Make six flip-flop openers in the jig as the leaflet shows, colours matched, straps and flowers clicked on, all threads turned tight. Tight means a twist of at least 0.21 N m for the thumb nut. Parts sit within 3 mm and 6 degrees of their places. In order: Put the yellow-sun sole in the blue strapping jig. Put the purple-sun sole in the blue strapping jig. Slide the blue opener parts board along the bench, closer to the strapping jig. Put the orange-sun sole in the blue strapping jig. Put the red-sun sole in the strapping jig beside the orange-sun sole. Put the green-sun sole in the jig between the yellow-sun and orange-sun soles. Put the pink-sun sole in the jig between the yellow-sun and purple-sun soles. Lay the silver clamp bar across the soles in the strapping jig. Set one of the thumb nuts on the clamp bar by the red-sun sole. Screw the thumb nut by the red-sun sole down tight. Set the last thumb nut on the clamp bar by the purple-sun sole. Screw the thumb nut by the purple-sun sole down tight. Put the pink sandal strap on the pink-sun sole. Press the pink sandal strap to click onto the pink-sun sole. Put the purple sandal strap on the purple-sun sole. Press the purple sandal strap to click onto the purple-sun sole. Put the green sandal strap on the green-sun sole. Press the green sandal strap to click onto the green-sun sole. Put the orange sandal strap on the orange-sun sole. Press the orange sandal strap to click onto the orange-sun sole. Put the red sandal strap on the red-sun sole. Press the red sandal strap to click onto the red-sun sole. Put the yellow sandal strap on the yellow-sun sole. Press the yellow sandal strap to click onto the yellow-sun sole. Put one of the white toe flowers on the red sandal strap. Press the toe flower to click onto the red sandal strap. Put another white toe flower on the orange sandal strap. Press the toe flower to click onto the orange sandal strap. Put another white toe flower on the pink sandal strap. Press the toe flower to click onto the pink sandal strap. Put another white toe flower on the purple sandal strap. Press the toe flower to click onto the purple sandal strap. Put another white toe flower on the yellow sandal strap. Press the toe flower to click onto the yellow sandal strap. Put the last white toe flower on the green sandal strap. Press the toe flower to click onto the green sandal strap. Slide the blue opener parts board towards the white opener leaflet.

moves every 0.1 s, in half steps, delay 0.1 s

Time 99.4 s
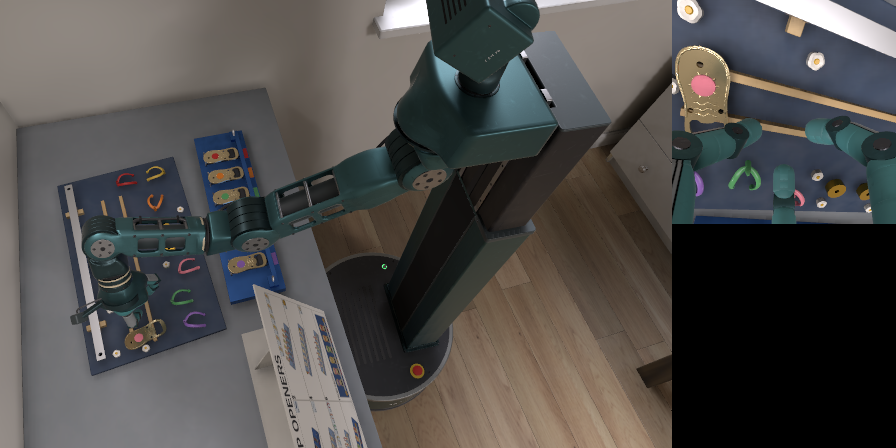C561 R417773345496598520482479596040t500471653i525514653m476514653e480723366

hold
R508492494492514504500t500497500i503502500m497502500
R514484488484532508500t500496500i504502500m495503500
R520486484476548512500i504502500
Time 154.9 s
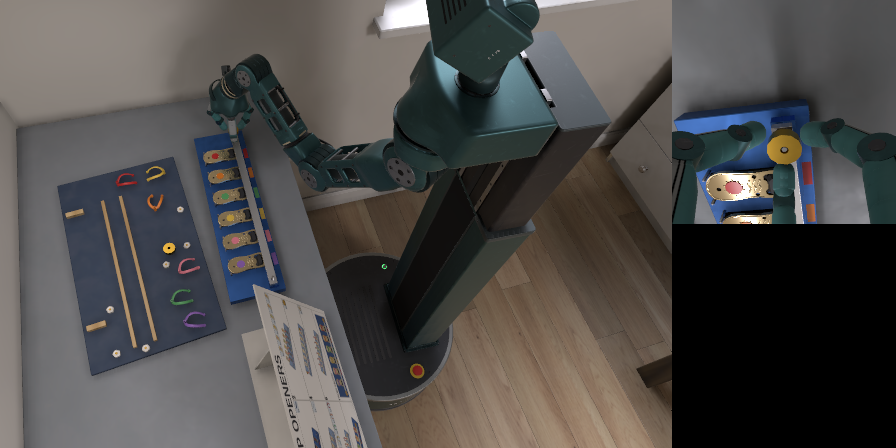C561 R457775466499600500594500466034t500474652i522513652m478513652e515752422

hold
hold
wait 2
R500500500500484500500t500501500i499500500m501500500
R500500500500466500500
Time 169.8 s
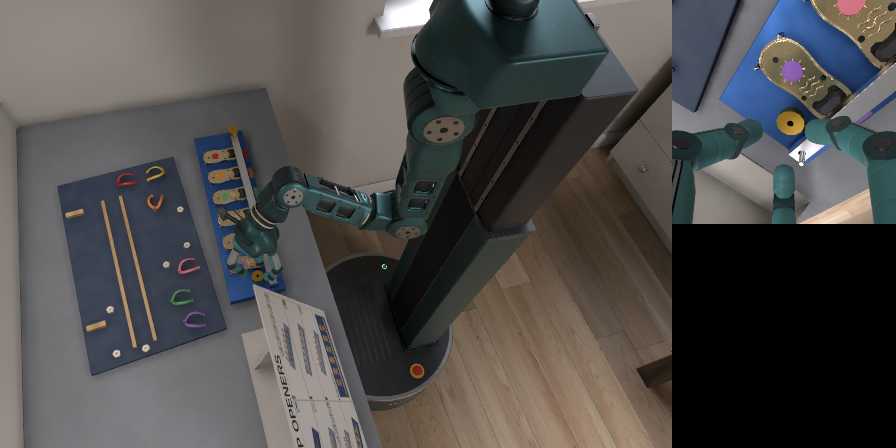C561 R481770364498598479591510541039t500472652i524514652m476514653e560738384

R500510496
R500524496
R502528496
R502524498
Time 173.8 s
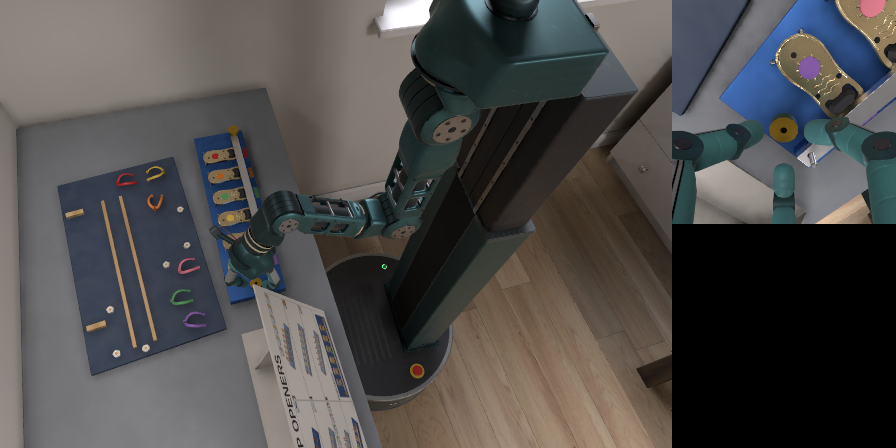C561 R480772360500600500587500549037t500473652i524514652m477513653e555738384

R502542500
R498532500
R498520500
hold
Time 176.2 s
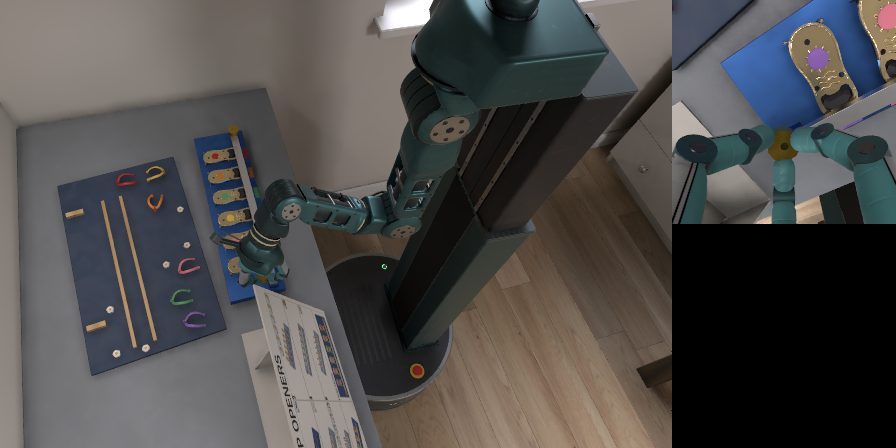C561 R485768361500600500564500577018t500482652i513508650m483510652e555738384

R524484506500432500500m517489490
R520490506500446500500
R510494502500468498500m517490490
hold
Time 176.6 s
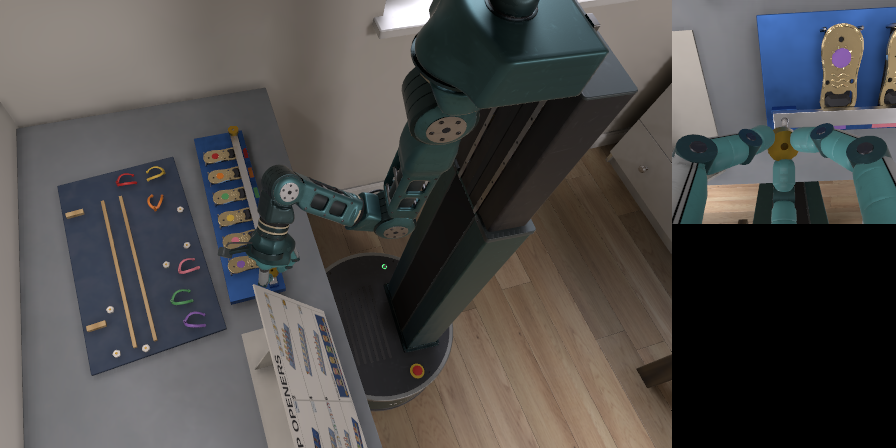C561 R489765362499600500524500597018t500482652i513508651m484510652e552738384

R500500500t500511495i491494495m511493495
Rm511493495
Ri490494494m511493494
Rm511492494
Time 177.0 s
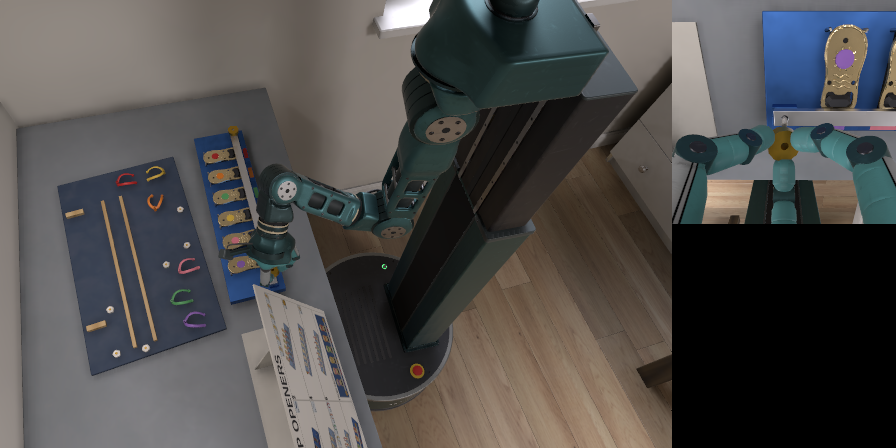C561 R489765362500600500522500598018t500482652i513508651m483510652e551738384

hold
Ri491494494m511492494
R500500502i491494494m510492494
Ri491494494m510492494
Ri491493494m510492494
Ri490493494m511492495
R502506500i490493494m511492495
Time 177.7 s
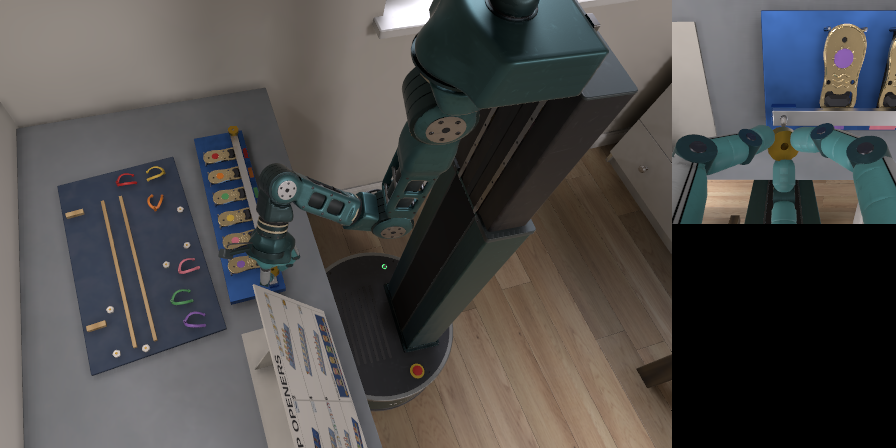C561 R489765362500600500522500598018t500482652i513508651m483510652e551738384

R506516500i490493494m511492495
R506522500i490493494m511492494
R506522500500500502500i490493494m511492494
R504520500i490493494m510492494
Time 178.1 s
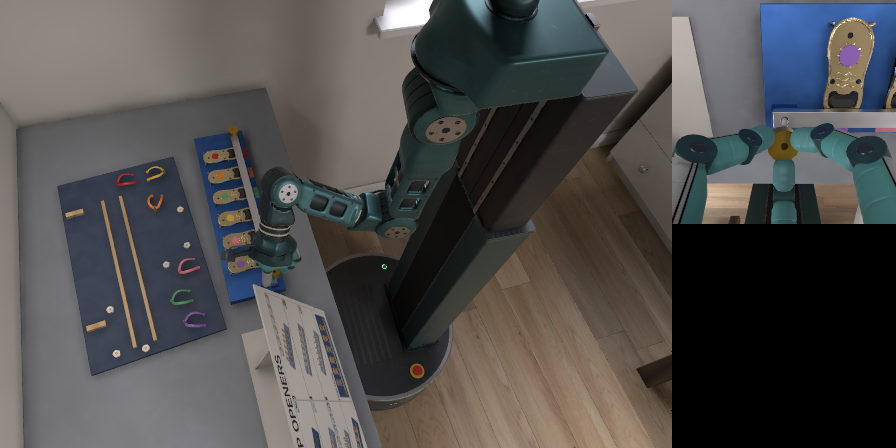C561 R490768362500600500522500598018t500482652i513508651m483510652e553738384

R502518500i490493494m510492495
R500516500i490493494m510492495
R498512500i491493494m510492495
R498514500t500512494i489492493m513490493
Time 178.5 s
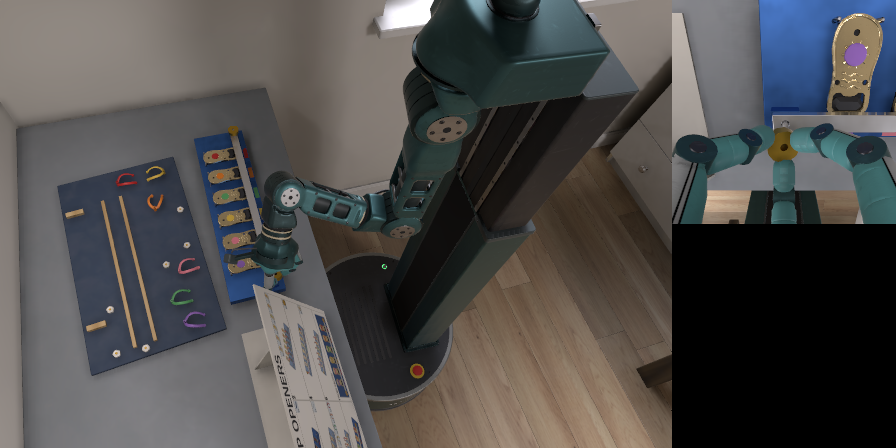C561 R491771362499600500522500597018t500482652i513507650m483510652e556738384

R498514500t500514493i487491491m515489491
R500514500t500516492i485490490m517487490
R500516500i485490490m517487490
R500518500t500515493i485490491m517487491
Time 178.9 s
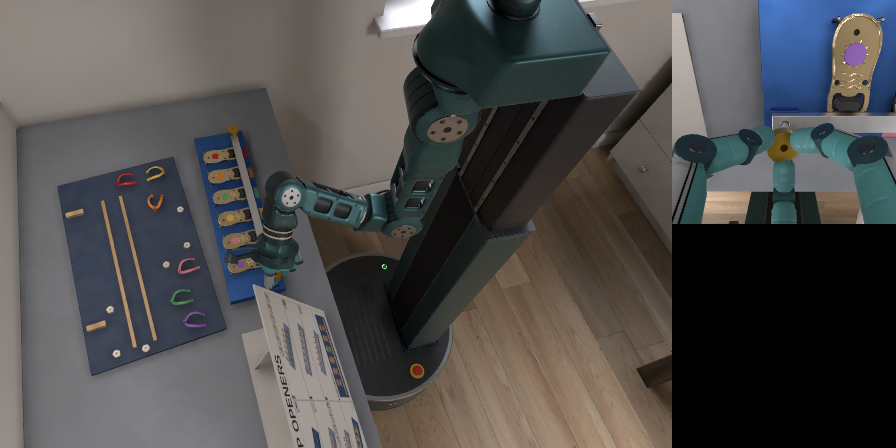C561 R491771362499600500522501597018t500482652i513507650m483510652e556738384

R498522500m519489489
R498526498
R498528498
R498530498
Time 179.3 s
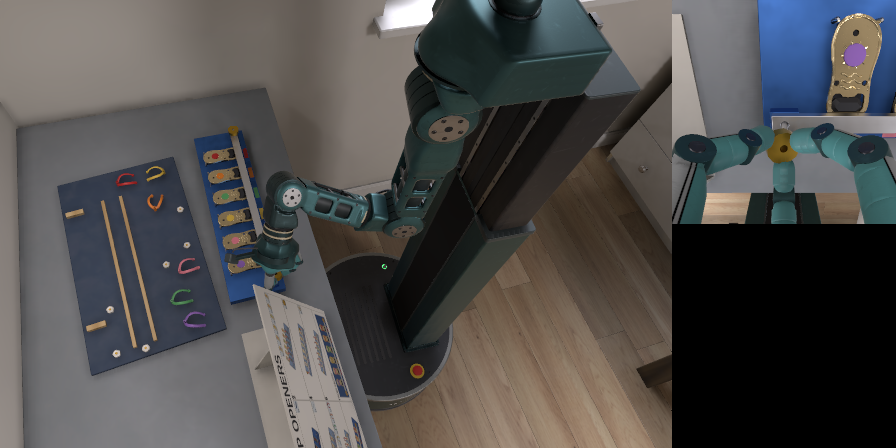C561 R491771362498600499522501597018t500482652i513507649m483510651e556738384

hold
hold
R498510498
R500492498
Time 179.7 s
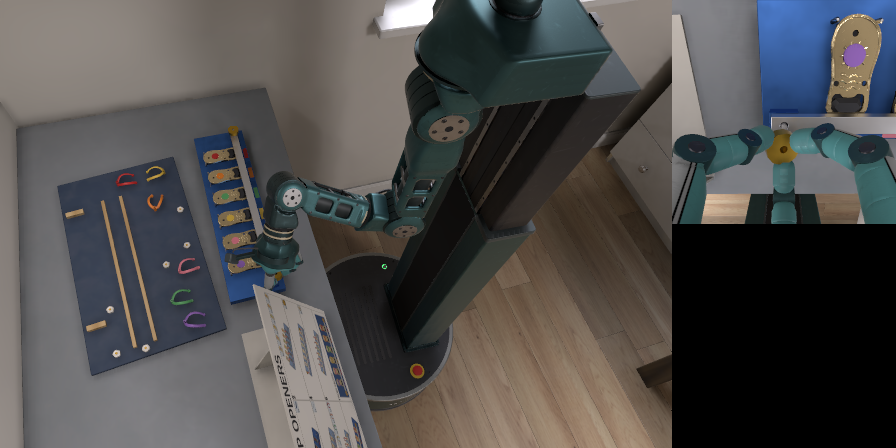C561 R491771362498600500522501597018t500482652i513507649m483510651e557738384

R500474500
R502458500t500513494i487493493m516491492
R502468502t500511495i490494494m513493494
hold
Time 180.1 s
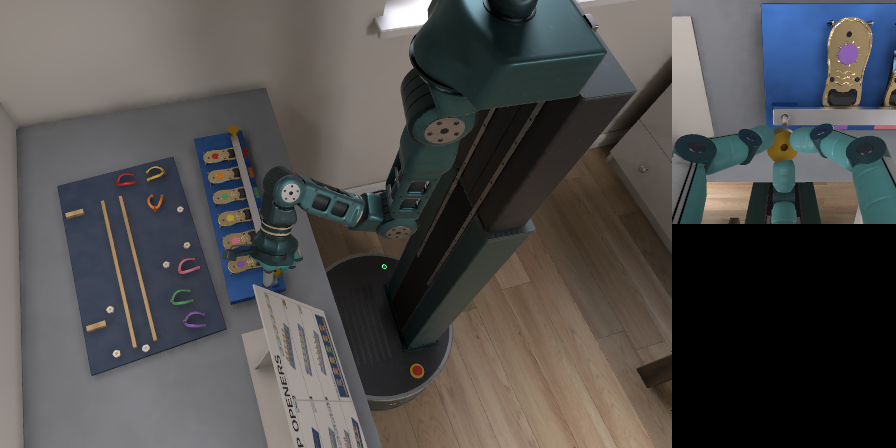C561 R491765362499600500522500597018t500482652i513507650m483510651e554738384

R500498500
hold
R498500498502500500500
R498508498516500504500
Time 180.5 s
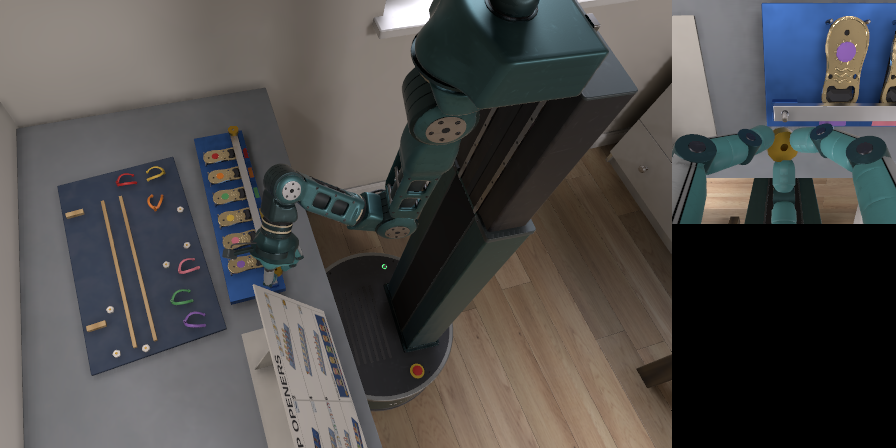C561 R491765362500600500522500597018t500482652i513507650m483510651e553738384

R498516496528500510500
R498518494532500510500
R498516494528502510500t500512494i488493492m515491492
R498516496518502506500t500511496i490494494m513492494
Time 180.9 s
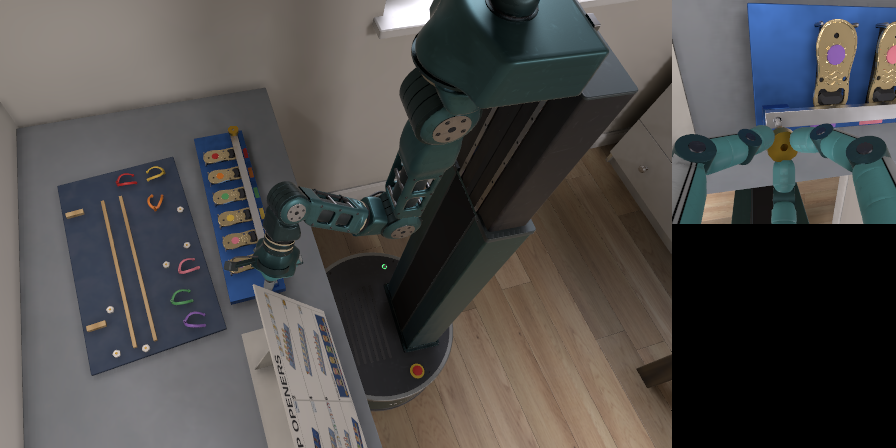C561 R490768362494598519523483596018t500482652i513507650m483510651e554738384

R498516500
R498514502t500511495
R500510500
R502512500t500512494i488493492m515491492
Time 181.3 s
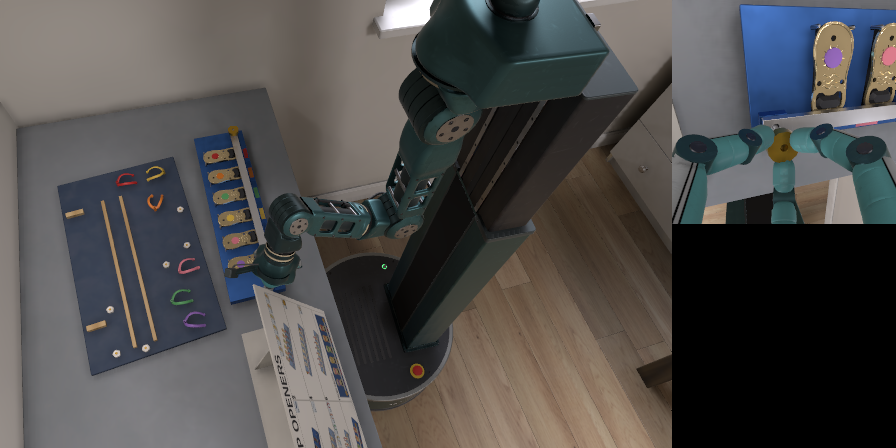C561 R490770362492597524524479595018t500482652i513507650m483510652e555738384

R502512500t500514493i486492491m517490491
R502514502t500515493i484490490m519489490
hold
R502518500
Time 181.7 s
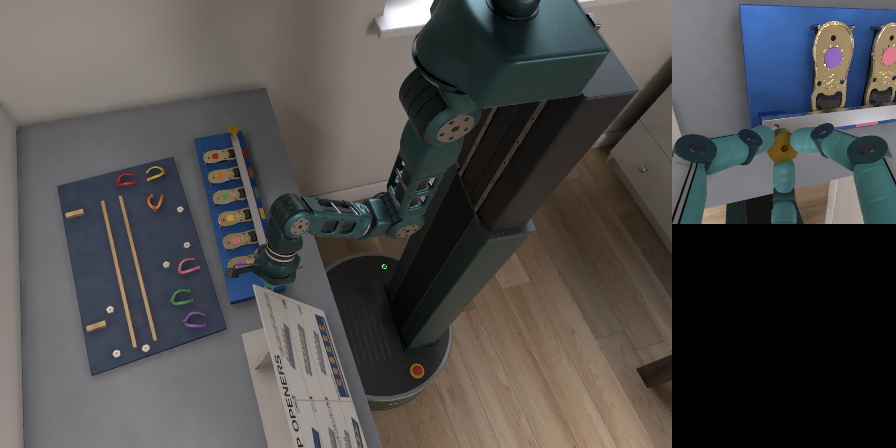C561 R490770362491597524524479595018t500483652i513507650m483510651e556738384

R500522500500498498500i485491491
R502526500
R502528500
hold
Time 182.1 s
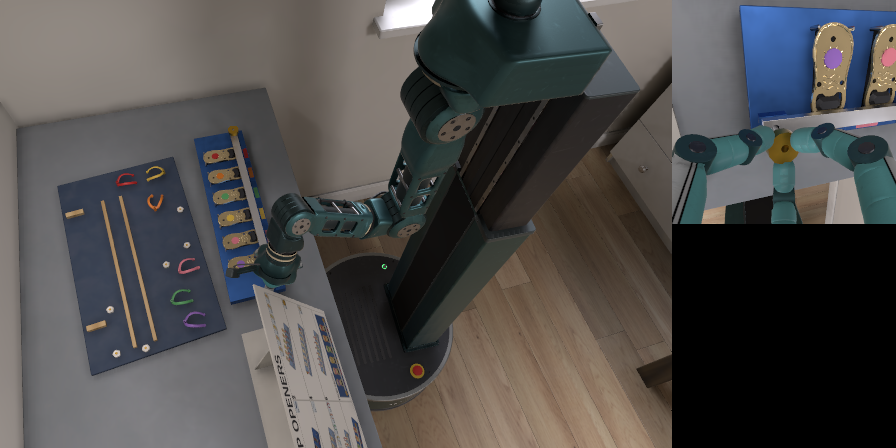C561 R490770362490597524524479595018t500483652i513508650m483510651e556738385

hold
R500510500
R500490500
R500472500
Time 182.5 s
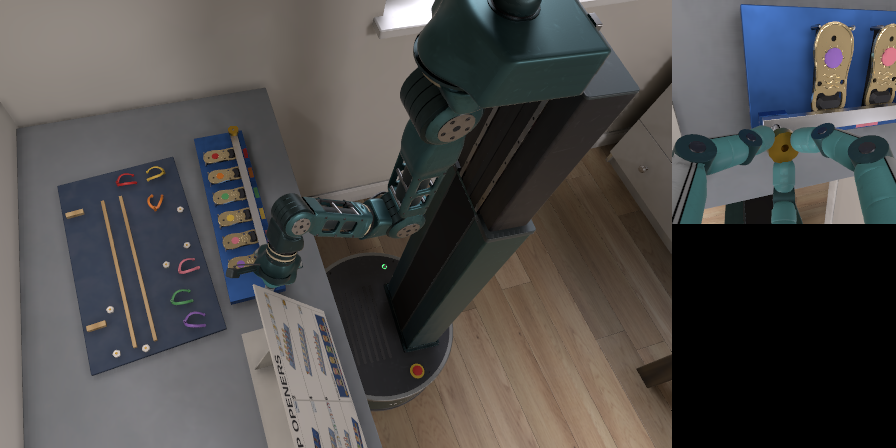C561 R490770362491597524524479595018t500483652i513508650m483510651e556738385

R500458500t500513494i487493493m516491492
R502468500t500511495i490494495m513492493
hold
R500498500
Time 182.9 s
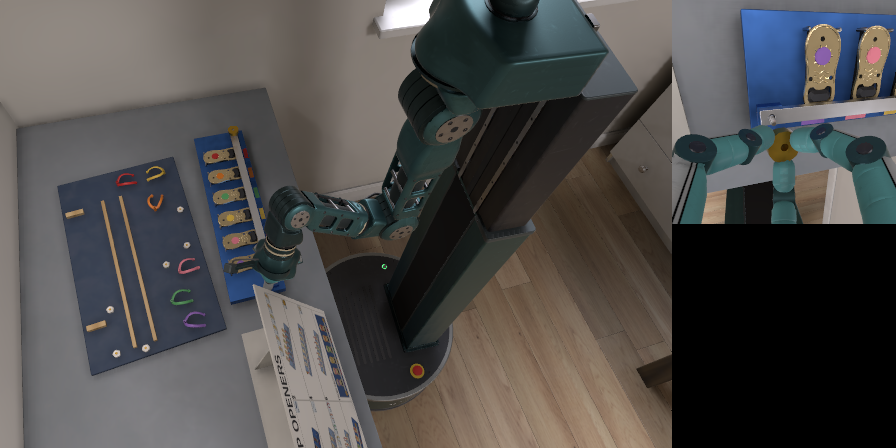C561 R490764362492597524523479595018t500482652i513507651m483510652e553738383

hold
hold
hold
R500514500498502504500
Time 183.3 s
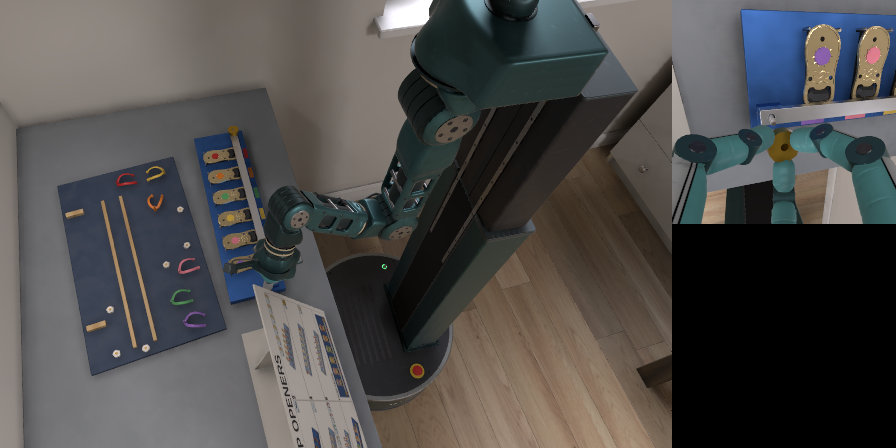C561 R490764362492597524523479595018t500482652i513507651m483510652e552738383

R500528498498502508500
R500528498498500506500t500512495i489494493m514491493
R500520498t500511495i490494494m513492493
R498514500
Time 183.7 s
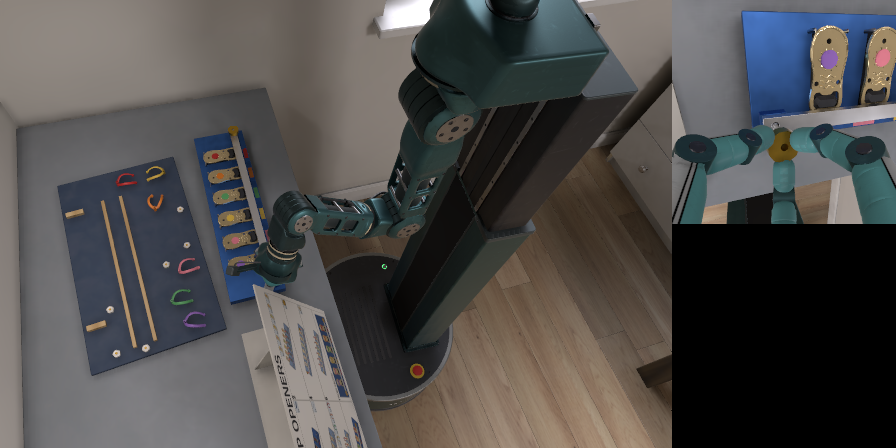C561 R490768362489597523525481595018t500482652i513507651m483510652e556738385

R500510500
R502506502
R502504502
R502506502t500513494i488493492m514491492
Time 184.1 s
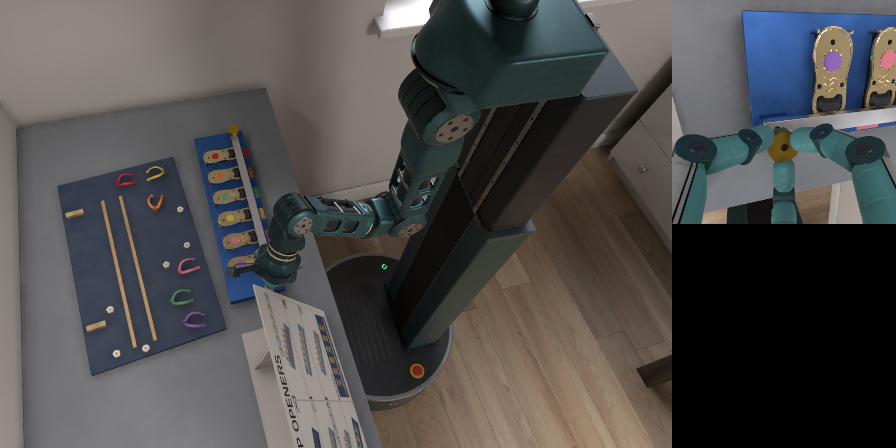C561 R489770362488597522525481595018t500482652i513507651m483510652e557738385

R504508502t500514493i486492491m516489491
R502510500t500516492i484491489m518488489
R502514500m518488490
R502518500t500515493m518488490
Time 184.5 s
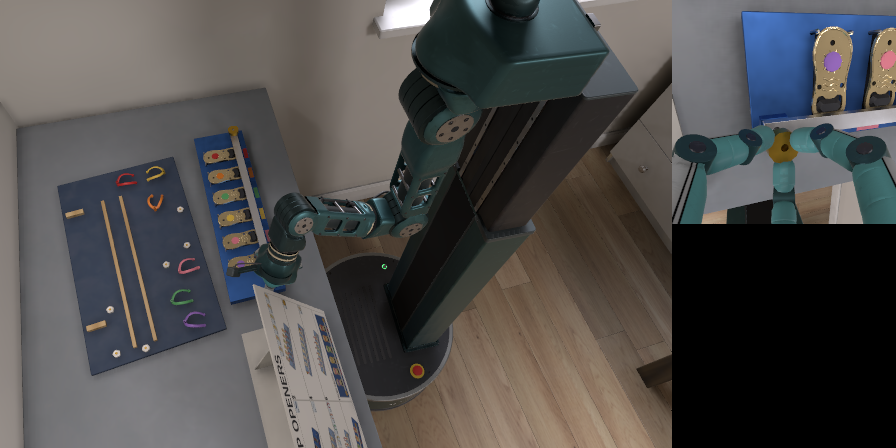C561 R489770362488597522525481595018t500483652i513507650m483510651e558738385

R502520500m518489490
R502520500i485491491
hold
R502520500
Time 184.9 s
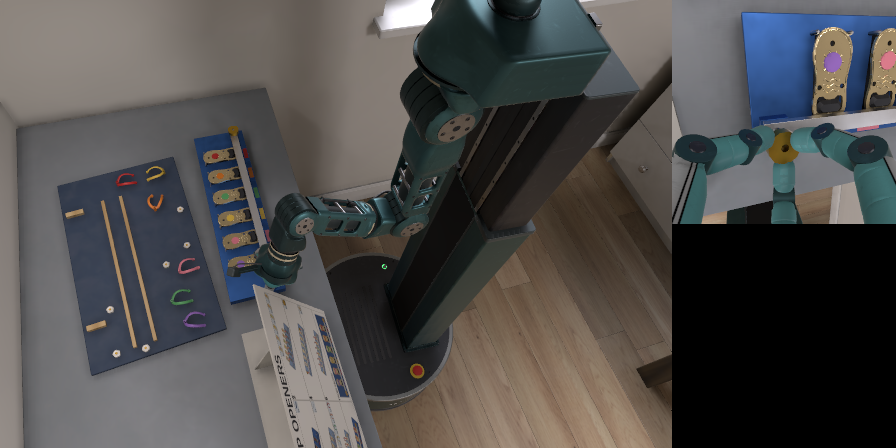C561 R489770362487597522525481595018t500483652i513508650m483510651e558738385

hold
R502518500
R502504500
R502486500
R502468502
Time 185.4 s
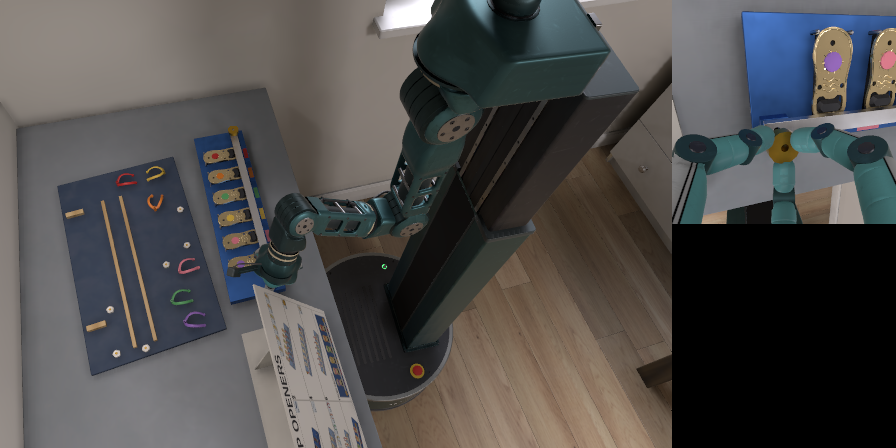C561 R490770362488597522525481595018t500482652i513508650m483510651e558738385

R502458502t500513494i487493493m516491492
R502472502t500511495i490494495m513493494
R500488500
hold
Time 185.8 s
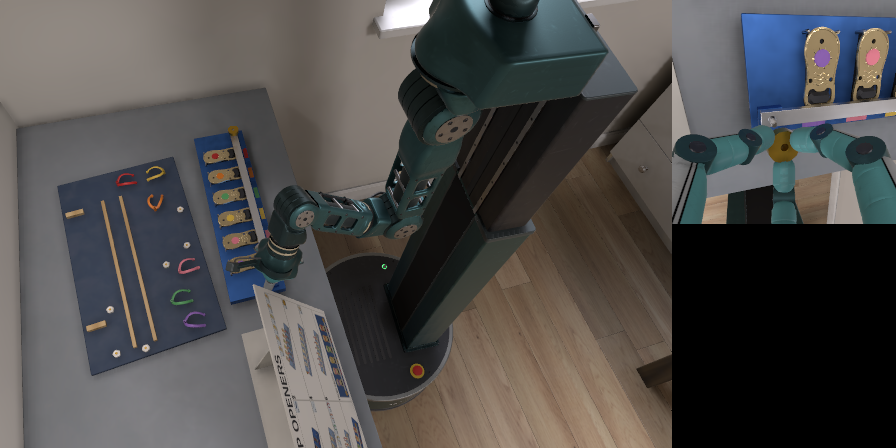C561 R490764362488597522524481595018t500482652i513507651m483510651e555738384

hold
hold
hold
R502504500502492506500
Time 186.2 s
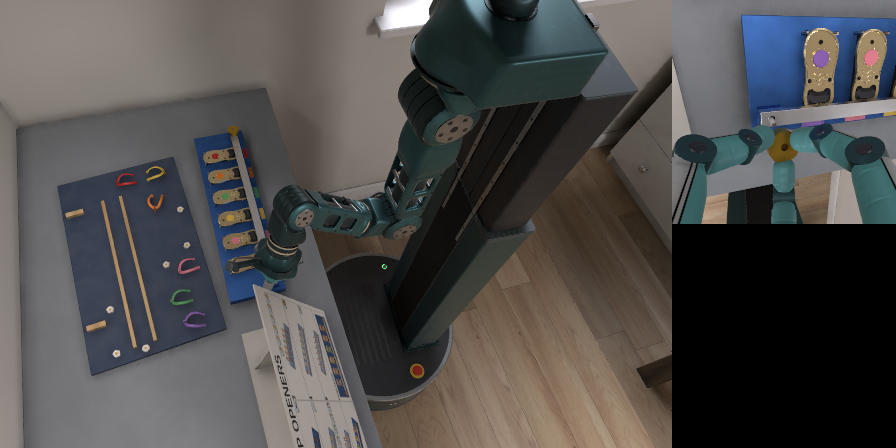C561 R490764362489597522525481595018t500482652i513507651m483510652e555738384

R502508498504482512500
R502512498504474516500
R502512498504470518500
R502512498504474516500
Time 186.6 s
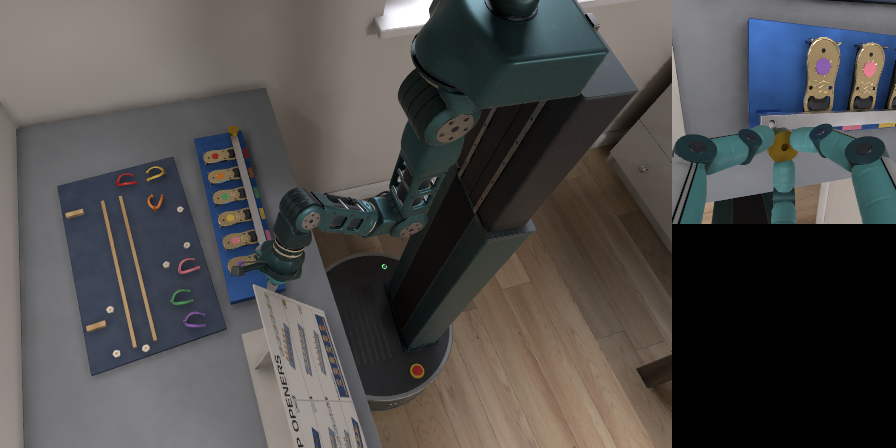C561 R490765362479595523515480597018t500482652i513507651m483510652e559738386

R502510498504482512500
R500512500502490506500
R498514500
R500514500
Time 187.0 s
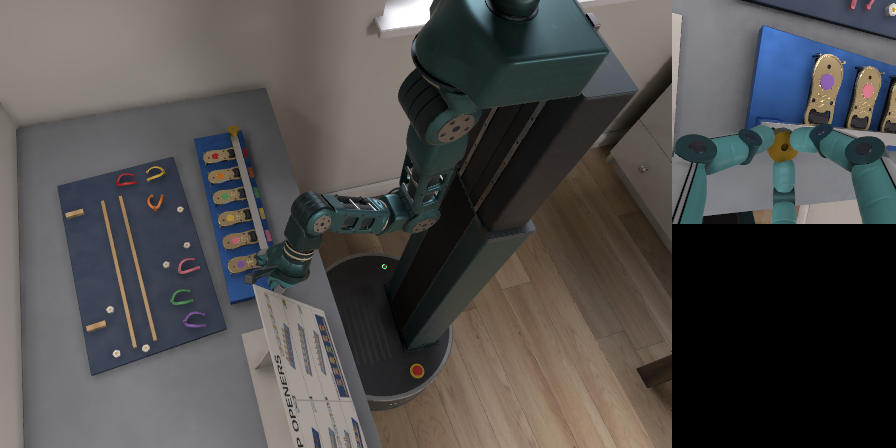C561 R490767361468592521503479598018t500482652i513507651m483510652e565737388

R500510500
R500506500
hold
R502502502
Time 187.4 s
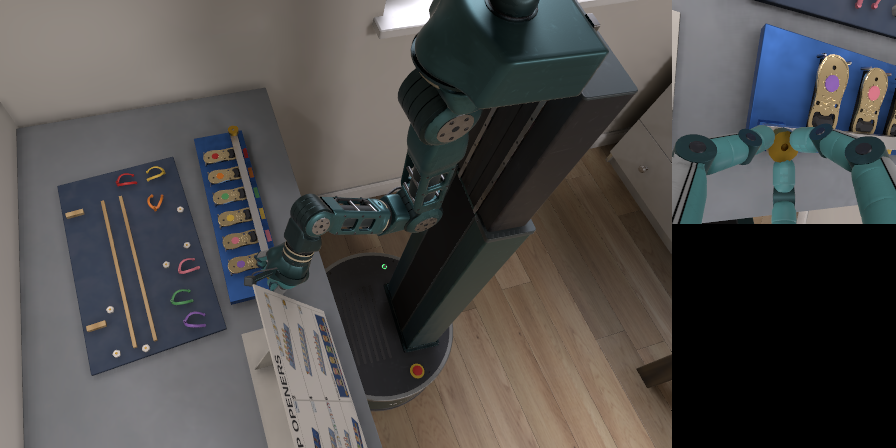C561 R489770361468592521503479598018t500482652i513507651m483510652e566737388

R502502502
R500506500
R498508498
R500510498
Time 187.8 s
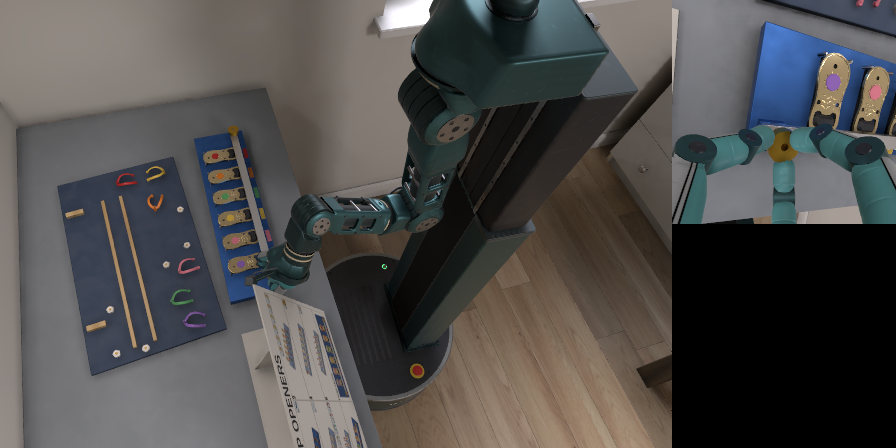C561 R490770361468592521503479598018t500482652i513507651m483510652e566737388

R500508500t500510495i490494493m513491493
R500506500
Rm513491493
Rm513491494
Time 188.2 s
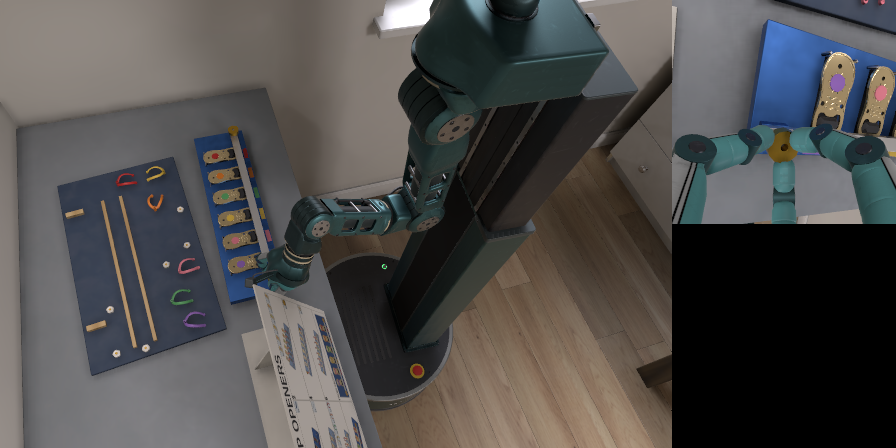C561 R490772361468592521503479598018t500482652i513507651m483510652e567737389

Rm513491493
Rt500508497i492496496m510493495
Rt500503499i497499499m503498499
Rt500499500i501500500m499500500
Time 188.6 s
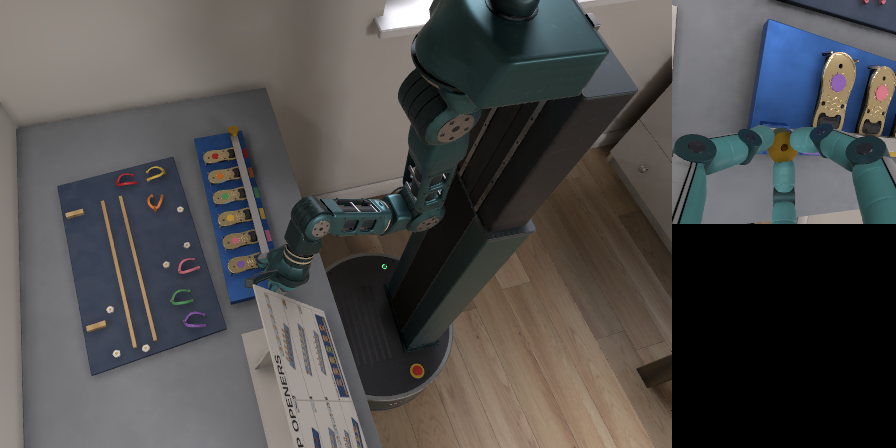C561 R490772361468592521503479598018t500482652i513507651m483510652e567737389

Rt500499500i501501500
Rt500498500i502501500m499501500
Rt500498499i503502500m499501499
Rt500494500i507504501m496503500
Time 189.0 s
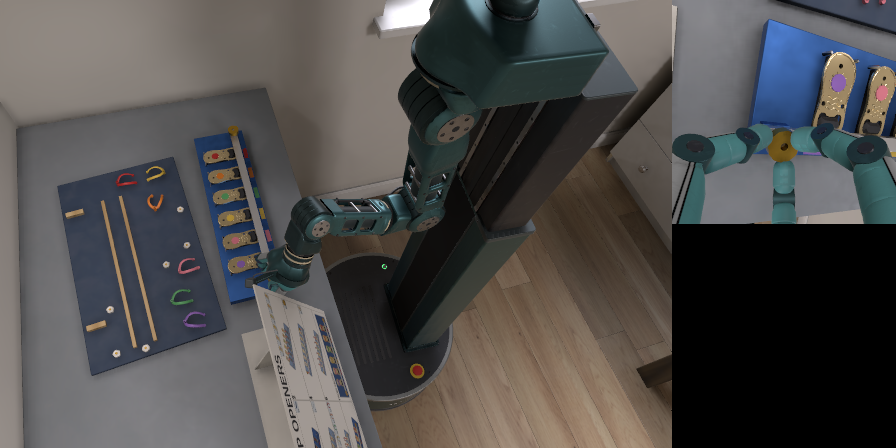C561 R490772361468592521503479598022t500480652i514508651m481511652e567737389

Rt500493500i508505501m494504500
Ri507504501
Rt500497500i505503501m498501500
hold
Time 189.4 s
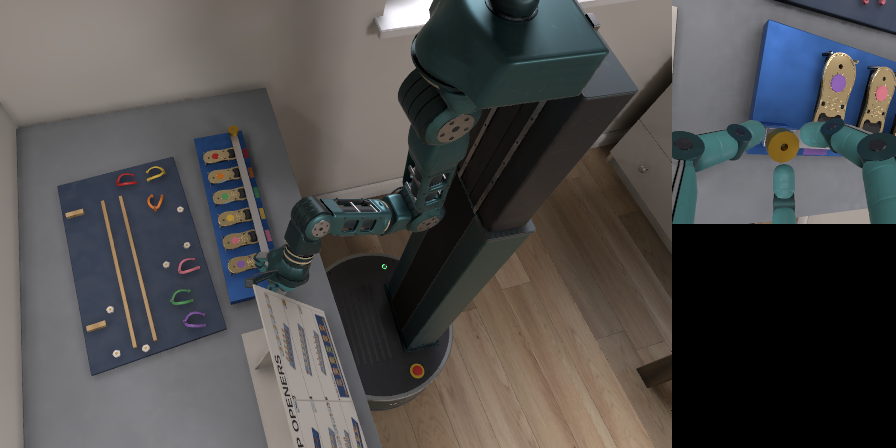C561 R490772361468592521503479598037t500473652i521512652m475514652e567737389

hold
R500500500498500498500
R498502502492500488500
R496504502486500478500
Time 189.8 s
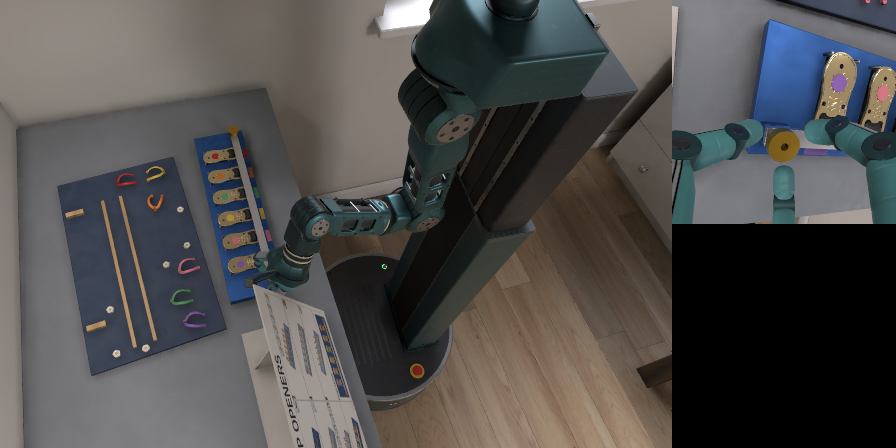C561 R490772361469593520503480598039t500472652i524514652m475514652e567737389

R492504504480500468500
R492504506476500462500
R494502506478500468500
R496502500484502476500
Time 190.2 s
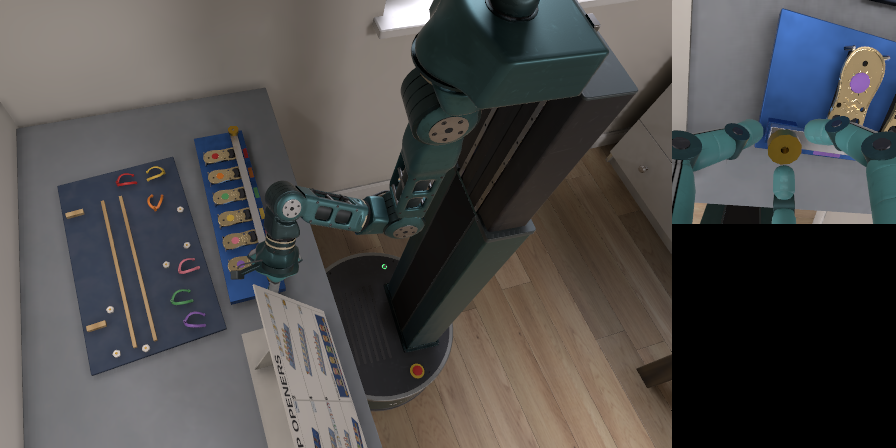C561 R489773362492600505500494600039t500472652i524514652m475514652e557738384

R490502474492502486500
R483500452
R473500452
R462500470m502499500
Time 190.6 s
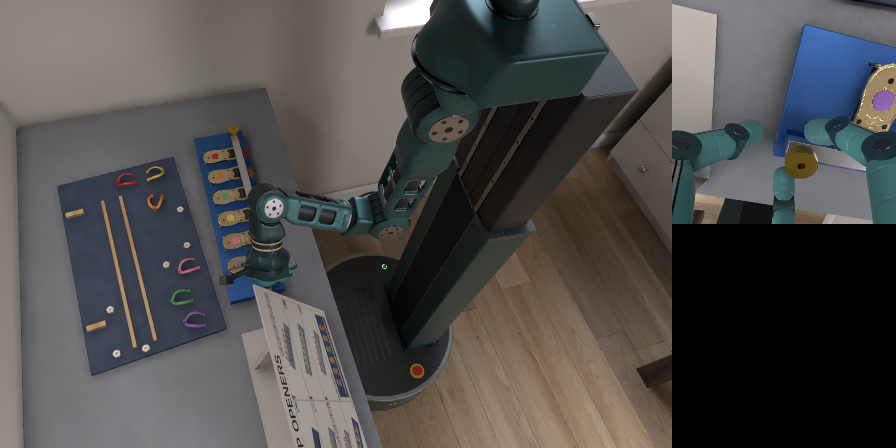C561 R487773355500600501500499600041t500472652i524514652m473516653e549737383

R456500497
R458500521m503498500
R471500544
R489502552
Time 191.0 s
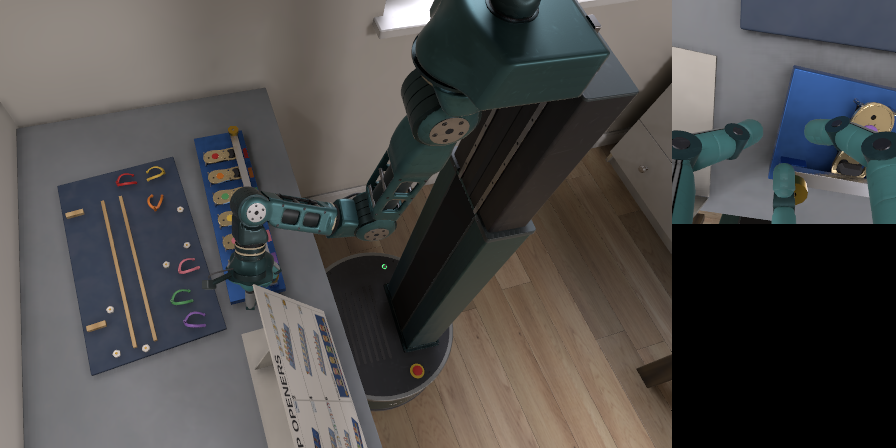C561 R479773355500600500500500600037t500472652i524514652m479512652e541736382

R513504546m497502501
R534502528m496502501
R544500503
R542500478m497502500
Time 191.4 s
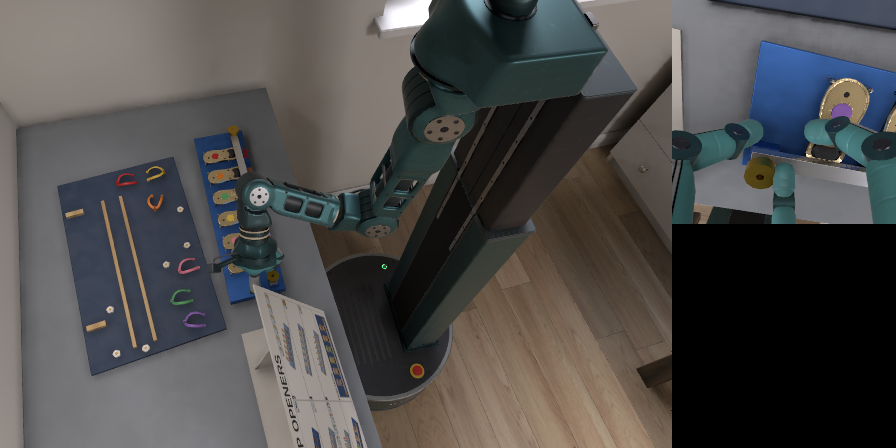C561 R482773363500600500500500600038t500472652i524514652m478513652e543737384

R532502456
R513500446
R487500452
R466500470m505497499
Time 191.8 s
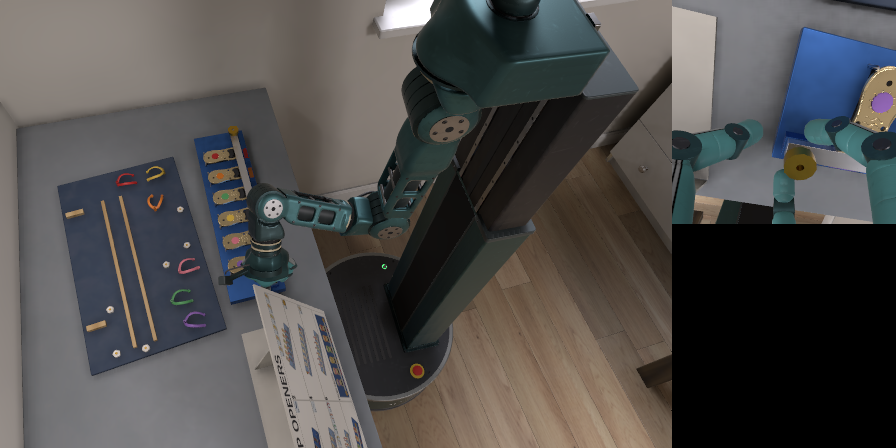C561 R487774355500600501500499600042t500472652i524514652m472516653e548737383

R456500497498500500500m504498499
R458500523m503498500
R471500544
R491502552
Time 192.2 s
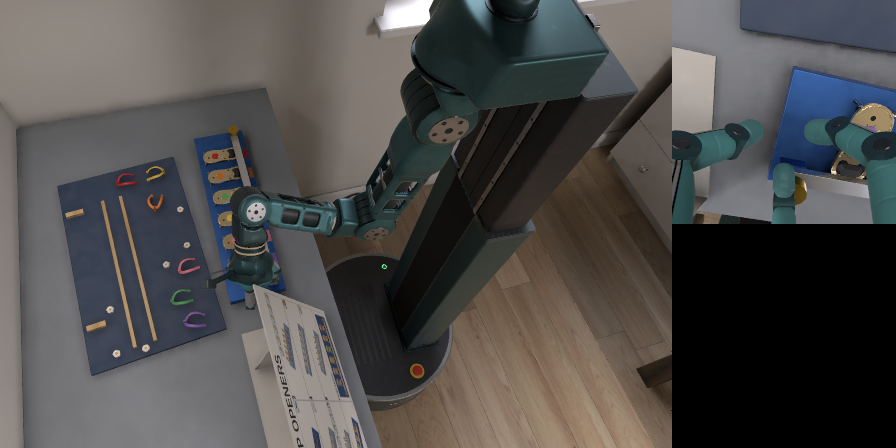C561 R478773355500600500500500600037t500472652i524514652m479512651e541736382

R513502544m496502502
R532502528m496502501
R544502503m496502501
R542500478m497502501
